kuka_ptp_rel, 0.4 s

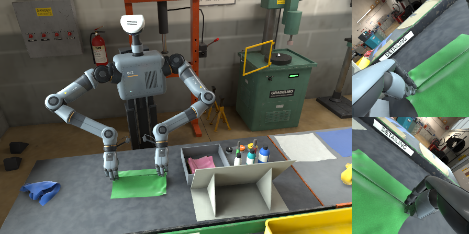R joints 22 72 -64 122 9 -62 92, 490 -248 877, 1 0 -100, 97 -23 1, 0, tips 16 35 124, 24 51 125, 6 51 125, -14 43 56. L joints 47 34 -78 101 16 -65 76, 540 -26 878, 1 0 -100, -97 23 -1, 0, tips 15 -39 124, 23 -47 124, 6 -50 124, -14 -43 56. Torso joints 739. Base. Camera 1518 -219 1782, -83 24 -50, 30 95 -4

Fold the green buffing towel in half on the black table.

R: PTP_REL {A1 3.31, A2 4.29, A3 1.69, A4 5.62, A5 5.92, A6 -2.18, A7 -1.73}
L: PTP_REL {A1 1.56, A2 2.83, A3 3.17, A4 6.26, A5 3.41, A6 -5.06, A7 -0.82}
